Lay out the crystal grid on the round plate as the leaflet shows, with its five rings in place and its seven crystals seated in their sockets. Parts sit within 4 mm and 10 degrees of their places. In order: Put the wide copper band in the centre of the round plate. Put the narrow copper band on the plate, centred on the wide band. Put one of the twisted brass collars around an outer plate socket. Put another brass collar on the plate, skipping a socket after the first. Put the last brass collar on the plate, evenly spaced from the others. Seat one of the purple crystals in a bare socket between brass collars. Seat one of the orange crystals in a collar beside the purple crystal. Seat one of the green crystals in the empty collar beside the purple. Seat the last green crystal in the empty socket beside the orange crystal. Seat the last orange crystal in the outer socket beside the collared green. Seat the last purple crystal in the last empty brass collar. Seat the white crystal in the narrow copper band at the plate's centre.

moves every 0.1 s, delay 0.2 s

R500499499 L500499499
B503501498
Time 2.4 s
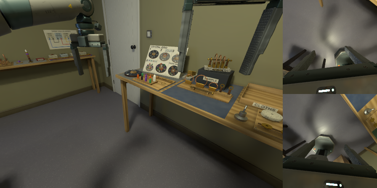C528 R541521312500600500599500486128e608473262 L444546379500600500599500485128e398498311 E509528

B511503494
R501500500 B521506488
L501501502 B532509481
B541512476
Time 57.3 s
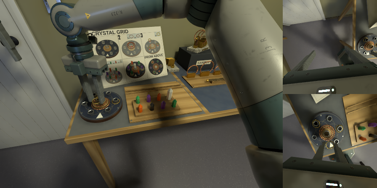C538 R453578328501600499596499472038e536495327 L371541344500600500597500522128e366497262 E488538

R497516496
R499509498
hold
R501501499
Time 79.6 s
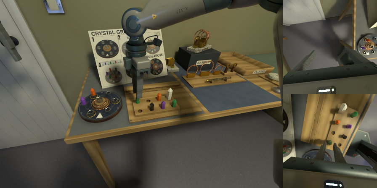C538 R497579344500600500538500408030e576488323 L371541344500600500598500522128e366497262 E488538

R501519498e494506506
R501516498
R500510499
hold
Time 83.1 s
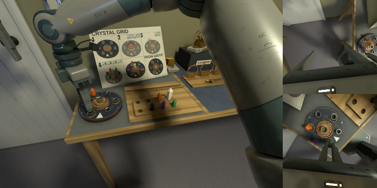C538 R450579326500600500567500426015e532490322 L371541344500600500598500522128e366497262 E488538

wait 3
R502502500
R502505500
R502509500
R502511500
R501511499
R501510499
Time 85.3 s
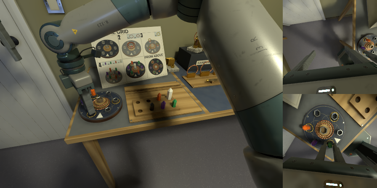C538 R450584327500600500568500427027e531492324 L371541344500600500598500522128e366497262 E488538

R502494499
R502486499
R503472499
R505458500e508484490
R517453501500499500500
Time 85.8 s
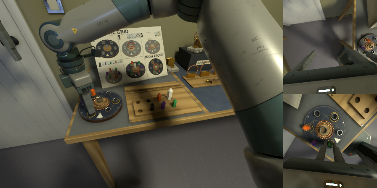C538 R450582327500600500568500427027e532491323 L371541344500600500598500522128e366497262 E488538

R536458504500496500500
R555471506500494500500
R568485508500493500500e566494505
R574496509500493500503e570499506
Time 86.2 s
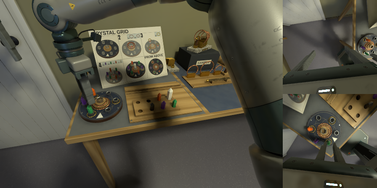C538 R459568328500600500570500429027e543485321 L371541344500600500597500522128e367497262 E488538

R576503509500493500500e571504505
R576506509500492500500e571509504
R576508509500492499500e571513502
R576508509500492499500e571516499
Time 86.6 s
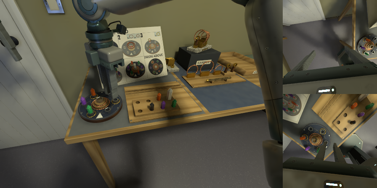C538 R482568331499600500576501435030e566485323 L371541344500600500598500522128e366497262 E488538

R576508509500492499500e571518496
R576508509500493499500e571521492
R576509508500494499500e570523489
R575510509500494499500e568526486
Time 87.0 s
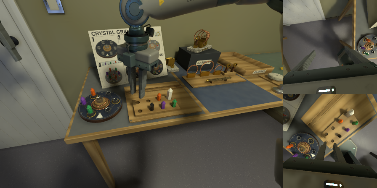C538 R503570335499600501581501441030e590490322 L371541344500600500598500522128e366497262 E488538

R573512508500494499500e565529484
R563513507500494499500e555528485
R548514505499494499500e540524490
R529512503
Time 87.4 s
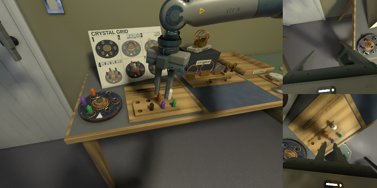C538 R529574338500600501585501447030e611499317 L371541344500600500597500522128e366497262 E488538

R514508501500497499500
R506504500
hold
hold
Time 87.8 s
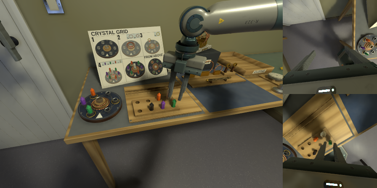C538 R536578339500600500587500451030e618503315 L371541344500600500598500522128e366497262 E488538

hold
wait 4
R499500499
hold
hold
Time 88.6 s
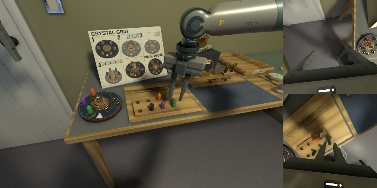C538 R536578339500600500587500451030e618503315 L371541344500600500598500522128e366497262 E488538

R500499499
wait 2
R500503499
R499508498
R499515497
R499519497
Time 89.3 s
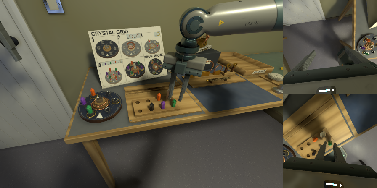C538 R536579339500600500587500451030e617503316 L371541344500600500598500522128e366497262 E488538

R500519498
R500516498
R500510499
R500505499
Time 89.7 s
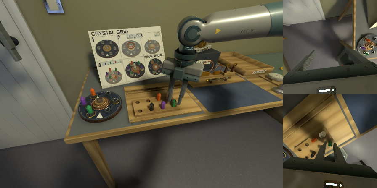C538 R536584339500600500587500451030e617506317 L371541344500600500598500522128e366497262 E488538

hold
hold
R500500499500500501470
hold
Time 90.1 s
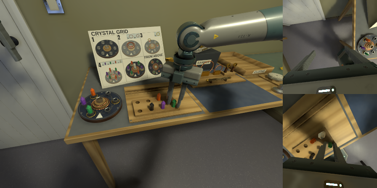C538 R536586339500600500587500451030e617507318 L371541344500600500598500522128e366497262 E488538

hold
hold
R500499499500500500500
Re498497500
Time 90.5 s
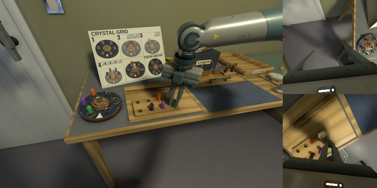C538 R536586339500600500587500451015e618507318 L371541344500600500598500522128e366497262 E488538

hold
hold
hold
hold
R501491499
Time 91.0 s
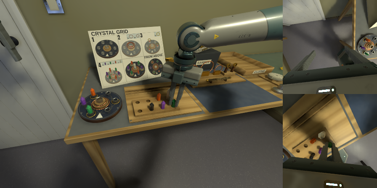C538 R536586339500600500587500451015e617506317 L371541344500600500598500522128e366497262 E488538

R501480499
R500464499
R497452500e494481491
R485448503500502500500e482474495
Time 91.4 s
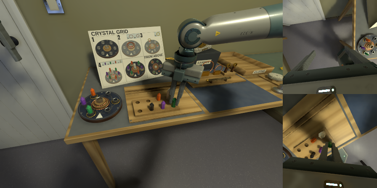C538 R536580339500600500587500451015e618505316 L371541344500600500598500522128e366497262 E488538

R471452507500504500500e468471502
R453465512500506500500e451473512
R440479515500507500500e439477520
R432493518500508500500e431483524
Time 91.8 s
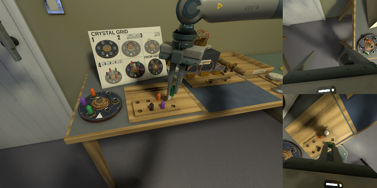C538 R528566341500600500585500448015e610496316 L371541344500600500597500522128e366497262 E488538

R428502518500508500500e428489525
R428507518501508501500e427494524
R427509518501509501500e427499522
R428509519501509501500e427502519
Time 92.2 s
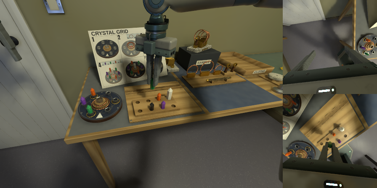C538 R506565346501600499580499441015e587491323 L371541344500600500597500522128e366497262 E488538

R428510519501509501500e426506516
R428511519501508501500e426510514
R429513519501507501500e426515512
R433517518501507501500e430519510
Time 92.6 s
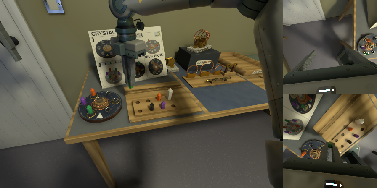C538 R483568352501600499574499433015e563492328 L371541344500600500598500522128e366497262 E488538

R440521516501508501500e436521508
R457522511
R475521507501504501500
R490515503
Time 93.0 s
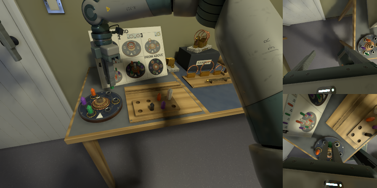C538 R462576358501600500568499427015e543497330 L371542344500600500597500522128e366497262 E488538

hold
R500503500
hold
hold
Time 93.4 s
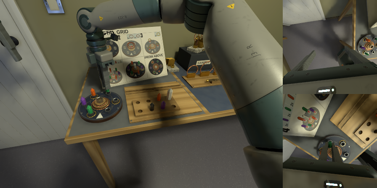C538 R460579358500600500568500426015e540499331 L371541344500600500598500522128e366497262 E488538

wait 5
R502499500
hold
hold
R502499499
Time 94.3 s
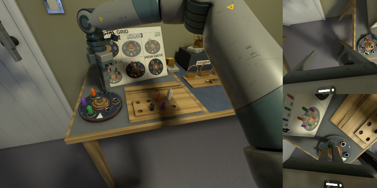C538 R460579358500600500568500426015e540500331 L371541344500600500598500522128e366497262 E488538

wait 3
R502501499
R502505499
R502509499
R501511498
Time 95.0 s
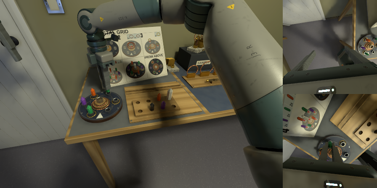C538 R460579358500600500568500426015e540500331 L371541344500600500598500522128e366497262 E488538

R501511498
R501510499
R502507499
R502504499
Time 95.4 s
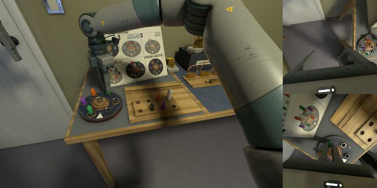C538 R460583358500600500568501426015e541501332 L371541344500600500598500522128e366497262 E488538

hold
hold
hold
R502500499500500500512
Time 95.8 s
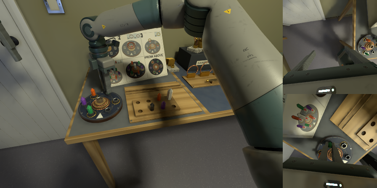C538 R460584358499600500568501426015e541502333 L371541344500600500598500522128e366497262 E488538

hold
R501499499
hold
R500497499
R501490499
